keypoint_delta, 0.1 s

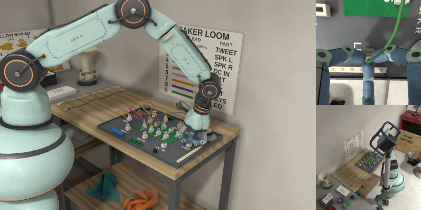R 131 575 1000, -20 96 18, 93 12 35, 6, tips 0 -13 132, 13 7 132, -5 3 128. Base. Camera 603, 1 39 92, 100 -2 0

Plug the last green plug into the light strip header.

R501503499506500503494499498t500510493i487489489m506497496 B500500500
